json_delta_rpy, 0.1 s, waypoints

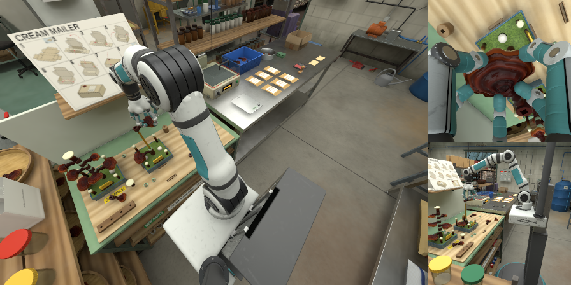R 605 -32 312, -1 -1 -100, 6 100 -1, 47, tips 0 -36 145, 44 -12 147, 16 24 144, -17 24 144, -43 -12 146. Base. Camera -9 132 856, 39 -43 -81, -74 -67 0

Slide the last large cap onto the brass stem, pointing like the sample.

{"arm": {"position": {"x": 0.0, "y": 0.0, "z": -20.0}, "rotation": {"roll": 0.4, "pitch": 0.0, "yaw": 1.1}, "grip": 0.20, "thumb": {"thumb_x": 0.0, "thumb_y": 7.6, "thumb_z": -2.8}, "index": {"index_x": -16.8, "index_y": 2.5, "index_z": -4.1}, "middle": {"middle_x": -2.4, "middle_y": -5.3, "middle_z": -1.6}, "ring": {"ring_x": 3.4, "ring_y": -5.4, "ring_z": -2.5}, "little": {"little_x": 15.0, "little_y": 3.1, "little_z": -4.1}}, "base": {"forward": 0.0, "left": 0.2, "turn_left": 0.0}}
